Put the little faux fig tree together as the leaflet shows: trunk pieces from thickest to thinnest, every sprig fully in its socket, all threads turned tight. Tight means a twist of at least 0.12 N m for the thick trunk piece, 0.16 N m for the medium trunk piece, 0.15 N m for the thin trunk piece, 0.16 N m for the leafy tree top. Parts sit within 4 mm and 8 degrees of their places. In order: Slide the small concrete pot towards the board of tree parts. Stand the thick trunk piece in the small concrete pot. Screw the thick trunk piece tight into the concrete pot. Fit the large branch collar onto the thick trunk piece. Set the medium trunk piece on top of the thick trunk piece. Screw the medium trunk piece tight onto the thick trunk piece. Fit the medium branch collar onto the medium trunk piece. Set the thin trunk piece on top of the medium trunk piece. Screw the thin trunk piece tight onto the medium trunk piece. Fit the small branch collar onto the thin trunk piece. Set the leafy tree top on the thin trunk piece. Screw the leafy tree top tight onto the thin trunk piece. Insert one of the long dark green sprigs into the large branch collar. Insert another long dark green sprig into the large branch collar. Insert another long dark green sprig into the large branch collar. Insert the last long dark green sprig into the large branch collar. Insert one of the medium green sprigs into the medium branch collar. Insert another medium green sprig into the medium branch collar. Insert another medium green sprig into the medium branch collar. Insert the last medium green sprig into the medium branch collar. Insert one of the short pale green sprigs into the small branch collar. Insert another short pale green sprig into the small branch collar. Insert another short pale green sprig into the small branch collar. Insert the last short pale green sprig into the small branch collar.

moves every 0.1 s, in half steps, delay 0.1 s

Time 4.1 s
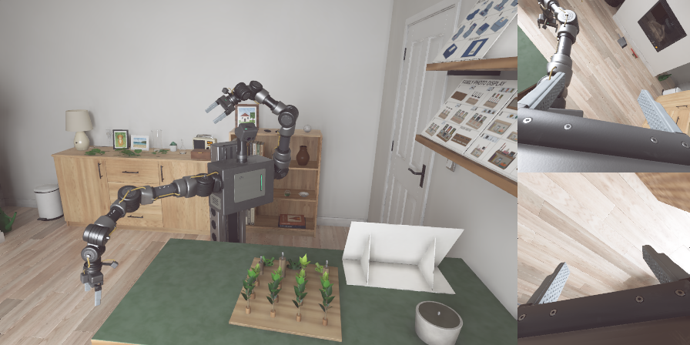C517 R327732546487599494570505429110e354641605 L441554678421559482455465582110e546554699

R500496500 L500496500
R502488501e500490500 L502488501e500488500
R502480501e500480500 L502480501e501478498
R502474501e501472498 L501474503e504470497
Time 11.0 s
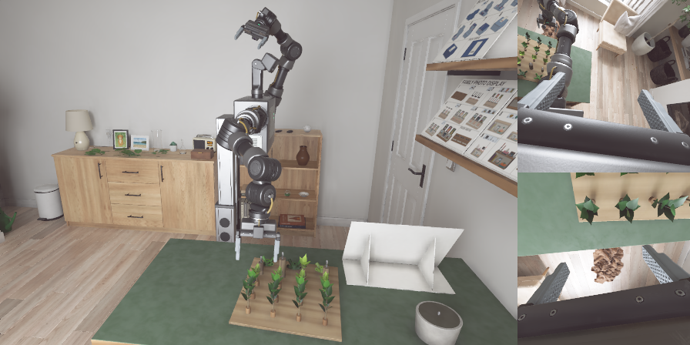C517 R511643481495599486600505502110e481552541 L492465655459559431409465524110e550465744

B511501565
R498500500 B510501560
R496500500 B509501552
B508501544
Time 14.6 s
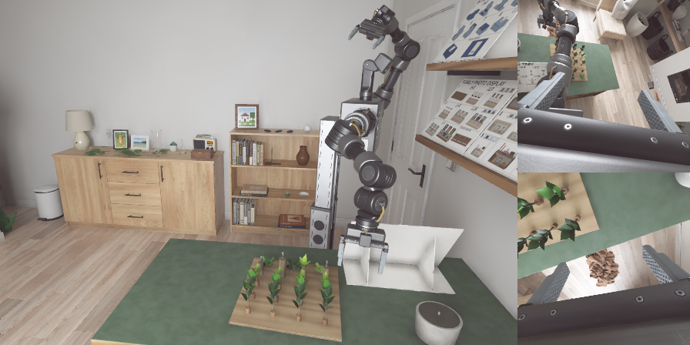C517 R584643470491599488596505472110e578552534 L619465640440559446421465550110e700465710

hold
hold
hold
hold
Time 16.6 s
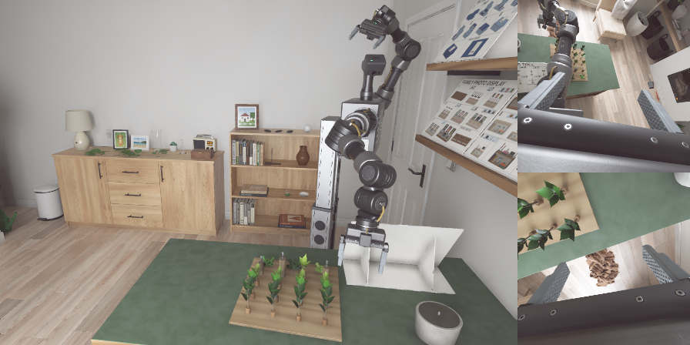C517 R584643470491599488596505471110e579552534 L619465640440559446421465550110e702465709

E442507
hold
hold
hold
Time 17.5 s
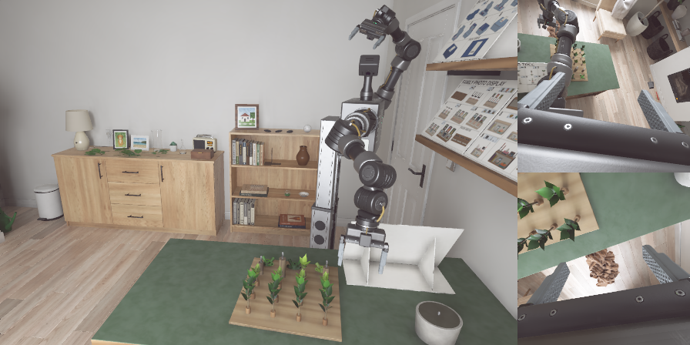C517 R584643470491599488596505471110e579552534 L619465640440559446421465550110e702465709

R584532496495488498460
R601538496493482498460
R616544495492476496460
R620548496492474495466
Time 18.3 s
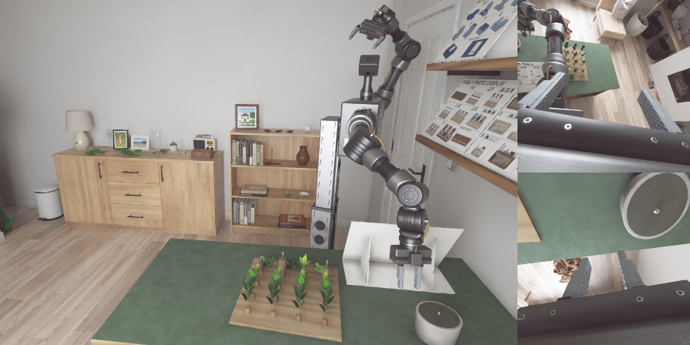C517 R627660468501597478600500501040e595559528 L619465640440559446421465550110e702465709

R616544502496476500500
R599544503496482501500e583532493
R572544503498486501500
R541540502498490501500
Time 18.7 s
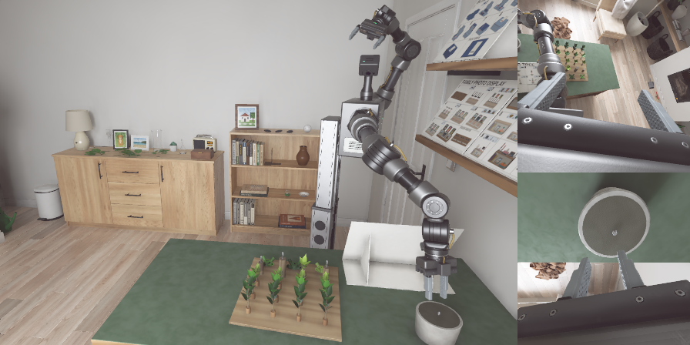C517 R649670469504597476599500517040e611567525 L619465640440559446421465550110e702465709

R513526501
R503510501
hold
hold
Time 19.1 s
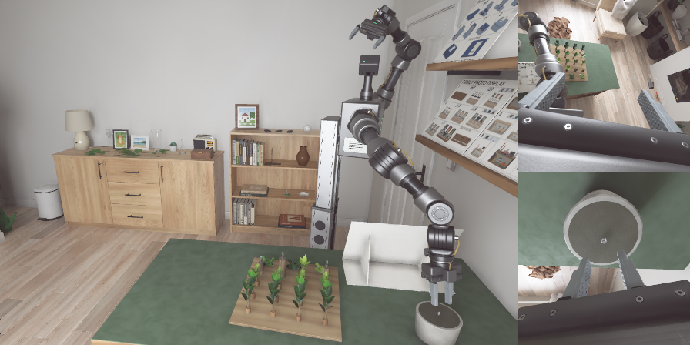C517 R652674469505597476598500520040e618571526 L619465640440559446421465550110e702465709

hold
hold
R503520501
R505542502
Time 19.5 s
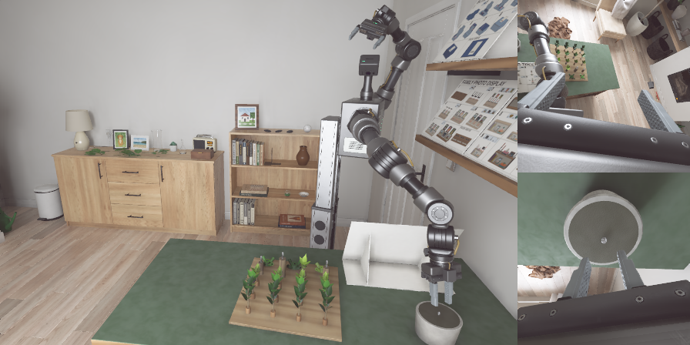C517 R652674469505597476598500520040e618571526 L619465640440559446421465550110e702465709

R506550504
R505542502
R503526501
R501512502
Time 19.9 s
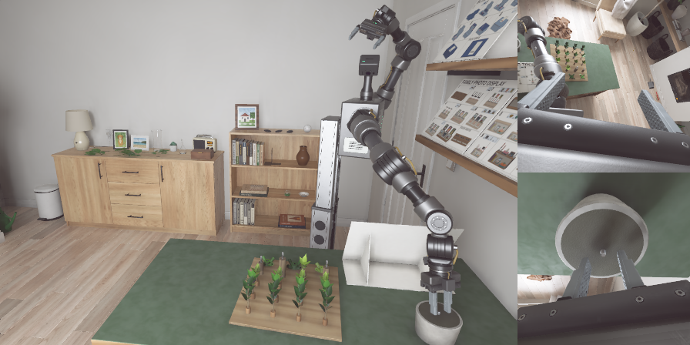C517 R653684469505597476598500520040e623577527 L619465640440559446421465550110e702465709

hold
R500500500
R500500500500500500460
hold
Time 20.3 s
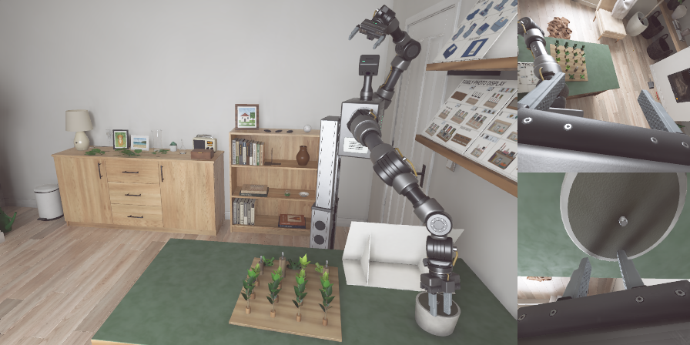C517 R653684469505597476598500520040e623578528 L619465641440559446421465550110e702465709

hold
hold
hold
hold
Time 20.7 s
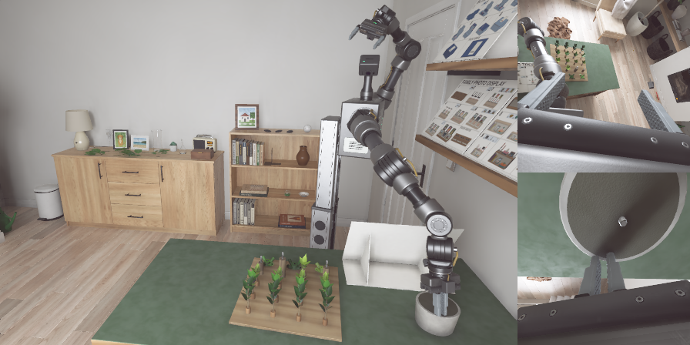C517 R654685469505597476598500520003e624579528 L619465640440559446421465550110e702465709

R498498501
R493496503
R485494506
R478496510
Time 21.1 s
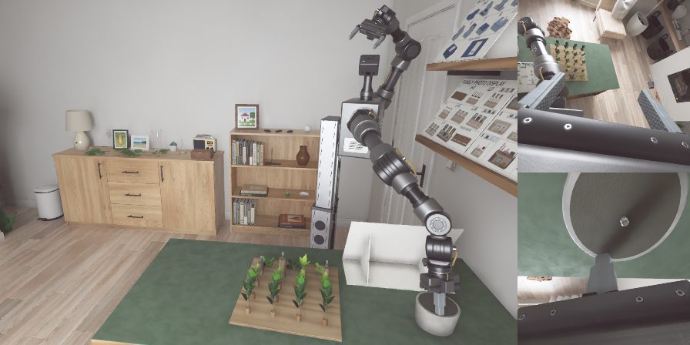C517 R653684470505597476598500520000e623578527 L619465640440559446421465550110e702465709

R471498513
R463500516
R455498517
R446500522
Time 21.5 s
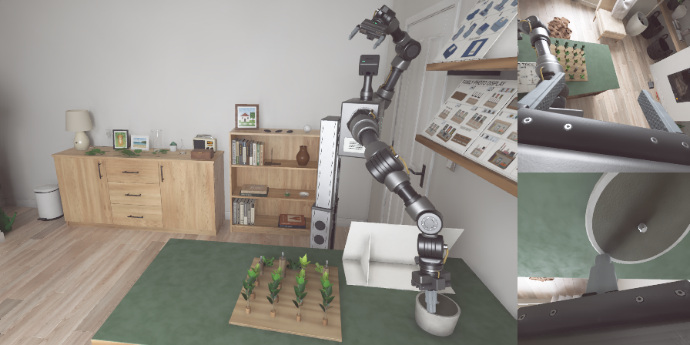C517 R646684472505597476598500520000e616576527 L619465640440559446421465550110e702465709

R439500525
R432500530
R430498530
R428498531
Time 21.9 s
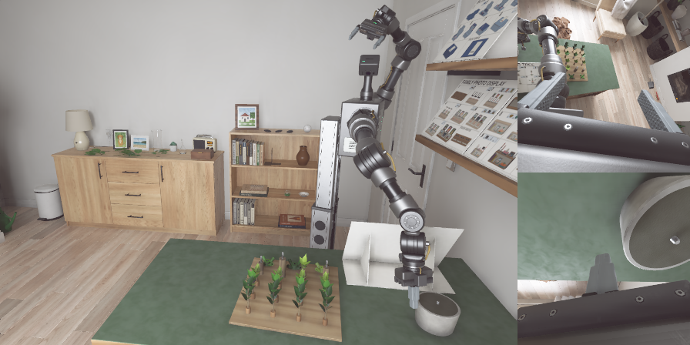C517 R633684477505597476598500520000e605571527 L619465640440559446421465550110e702465709

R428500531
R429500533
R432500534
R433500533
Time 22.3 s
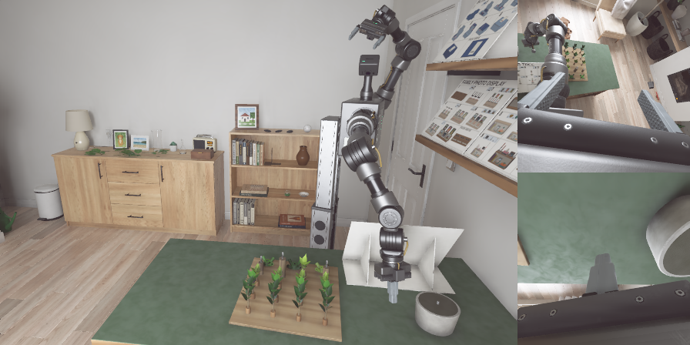C517 R619684484505597476598500520000e594566529 L619465640440559446421465550110e702465709

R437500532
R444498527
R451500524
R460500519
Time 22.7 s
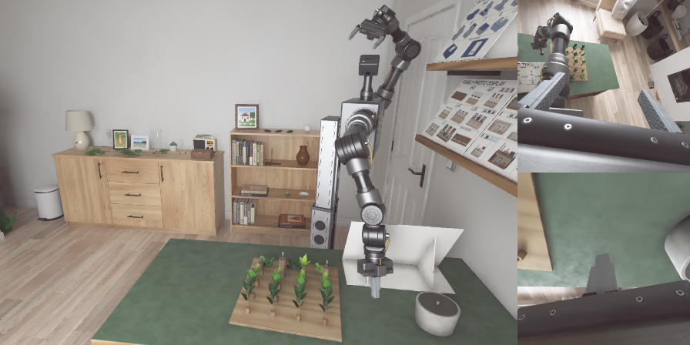C517 R606684490505597476598500520000e587561531 L619465640440559446421465550110e702465709

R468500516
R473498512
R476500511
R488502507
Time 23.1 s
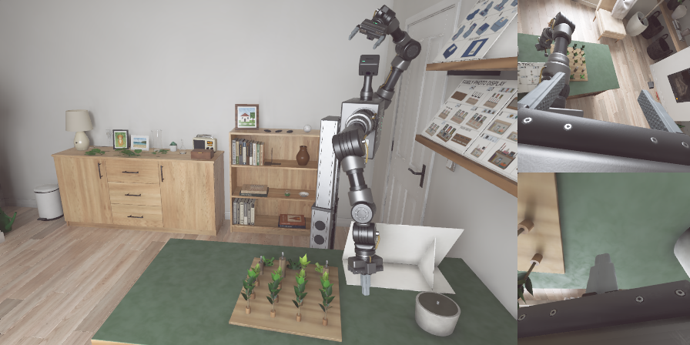C517 R600684493505597476598500520000e584559532 L619465640440559446421465550110e702465709

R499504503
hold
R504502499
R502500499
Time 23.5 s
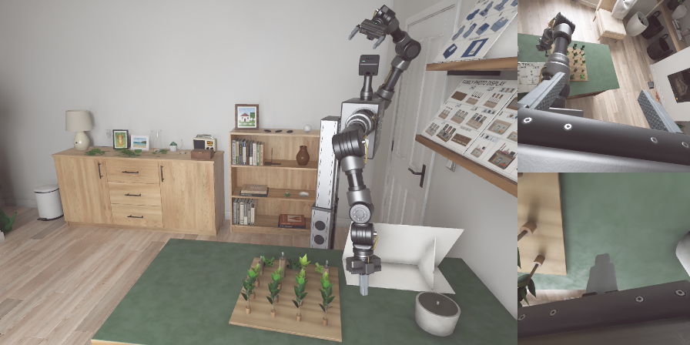C517 R599684493505597476598500520000e584559532 L619465640440559446421465550110e702465709

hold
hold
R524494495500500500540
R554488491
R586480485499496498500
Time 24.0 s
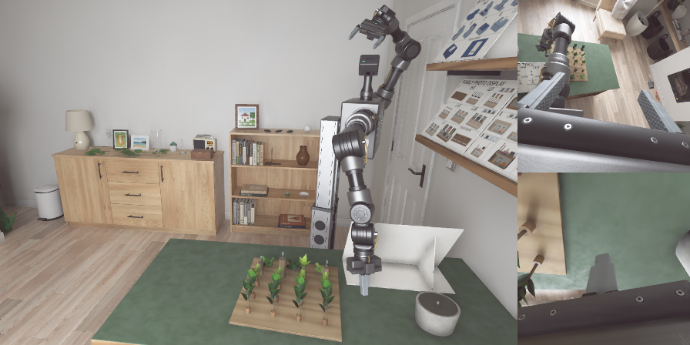C517 R601684493505597476598500520000e584559532 L619465640440559446421465550110e702465709

R606474482501492497500
R620472479501492497500
R627472474499492498500
R630472475e559524482
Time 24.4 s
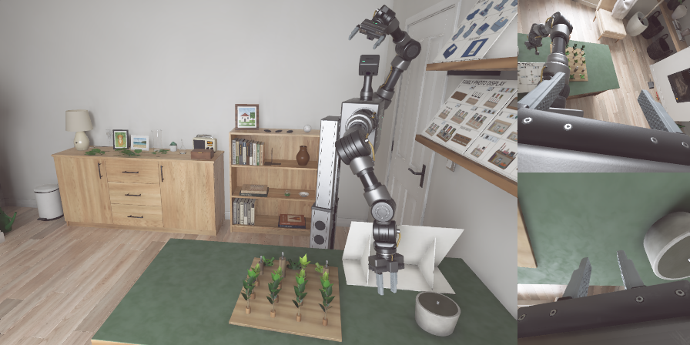C517 R621679489507597476597498524040e589561530 L619465640440559446421465550110e702465709

R630468475500496500500
R623464475
R608470481500500504500
R581490487
